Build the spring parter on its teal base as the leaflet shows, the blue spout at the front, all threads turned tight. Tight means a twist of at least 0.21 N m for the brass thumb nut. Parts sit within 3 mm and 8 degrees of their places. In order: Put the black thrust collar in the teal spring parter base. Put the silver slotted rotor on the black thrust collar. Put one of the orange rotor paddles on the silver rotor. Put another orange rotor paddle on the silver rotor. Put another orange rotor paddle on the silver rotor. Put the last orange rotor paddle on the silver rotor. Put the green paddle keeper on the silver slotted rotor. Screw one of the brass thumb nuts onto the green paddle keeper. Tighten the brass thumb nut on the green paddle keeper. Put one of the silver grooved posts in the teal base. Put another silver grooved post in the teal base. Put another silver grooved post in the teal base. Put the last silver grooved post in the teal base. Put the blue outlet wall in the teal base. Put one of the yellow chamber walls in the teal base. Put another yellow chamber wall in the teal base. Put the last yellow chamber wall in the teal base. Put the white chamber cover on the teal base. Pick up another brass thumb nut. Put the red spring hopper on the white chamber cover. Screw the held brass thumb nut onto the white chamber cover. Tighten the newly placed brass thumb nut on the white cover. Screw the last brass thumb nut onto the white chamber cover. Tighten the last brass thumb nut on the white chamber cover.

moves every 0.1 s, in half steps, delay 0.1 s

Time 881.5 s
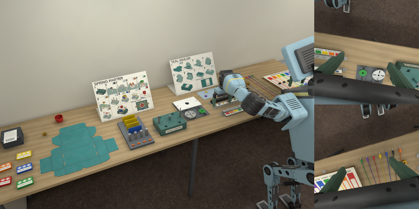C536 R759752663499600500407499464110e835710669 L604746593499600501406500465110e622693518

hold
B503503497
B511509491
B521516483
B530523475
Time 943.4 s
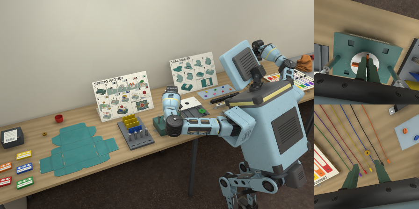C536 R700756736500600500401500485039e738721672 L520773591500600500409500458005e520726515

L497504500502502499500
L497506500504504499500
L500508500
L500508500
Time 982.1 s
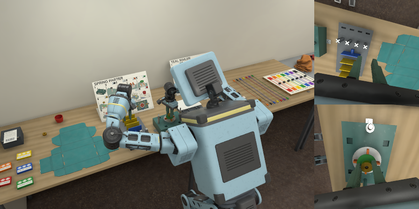C536 R517772596500600500450500587026e593718610 L449748556500600500409500458025e439721485

R500502500500612500500
R502502499500610500500e498484497
R500502497500610500500
R500502497500610500500
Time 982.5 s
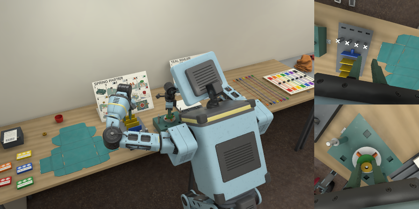C536 R517772596500600499531501595026e593715610 L449748556500600500409500458025e439721485

R500502497502610499500
R500500497500610497500
R500500497499610498500
R500500497500610500500
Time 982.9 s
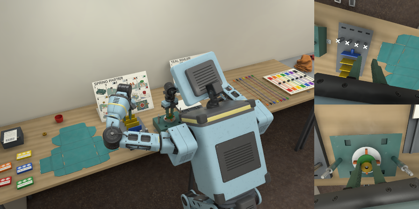C536 R517772596500600499595501530026e593712609 L449748556500600500409500458025e439721485

R500500497502608499500
R500500497500610497500e497476490
R500500497499610498500
R500500497499612498500
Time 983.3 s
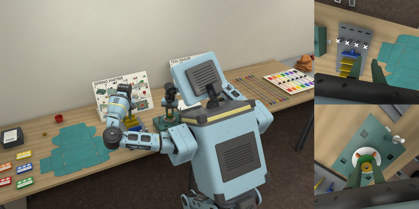C536 R517772596500600500591500459026e593708608 L449748556500600500409500458025e439721485

R499500498499604498500
R499500498499564498500
hold
R499500498500502500500
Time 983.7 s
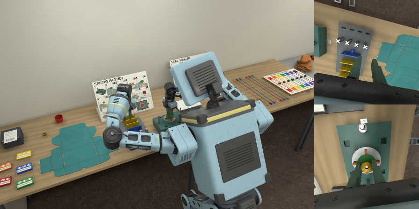C536 R517773596500600500552500415026e593706607 L449748556500600500409500458025e439721485

hold
hold
R499500498498452501510
R499500498498406501507
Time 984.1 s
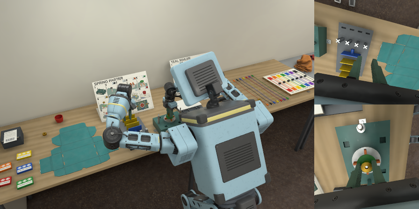C536 R517772596500600499563500422028e593706607 L449748556500600500409500458025e439721485

R499500498500390500500
R501500502500388500500
R501500502498390501500
R501500502498390501500
